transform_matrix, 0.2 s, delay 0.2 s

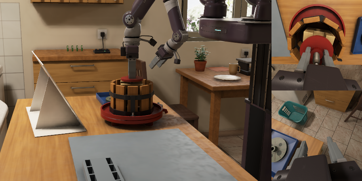R 248 -457 163, 40 -56 -73, -82 -58 0, 54. L 470 -42 194, 0 0 -100, -18 -98 0, 34. Base. Camera 782 1371 465, -22 -95 -23, -97 23 1
right matrix: 0.422 -0.816 0.395 0.248 -0.590 -0.579 -0.563 -0.457 0.688 0.004 -0.726 0.163; gripper: 0.054
left matrix: 0.984 -0.176 -0.004 0.470 -0.176 -0.984 0.004 -0.042 -0.005 -0.003 -1.000 0.194; gripper: 0.034
base: 0.000 0.000 0.000

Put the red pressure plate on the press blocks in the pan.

right matrix: 0.422 -0.816 0.396 0.248 -0.589 -0.578 -0.564 -0.457 0.689 0.005 -0.725 0.163
left matrix: 0.984 -0.177 -0.001 0.469 -0.177 -0.984 0.001 -0.042 -0.001 0.000 -1.000 0.184; gripper: 0.000
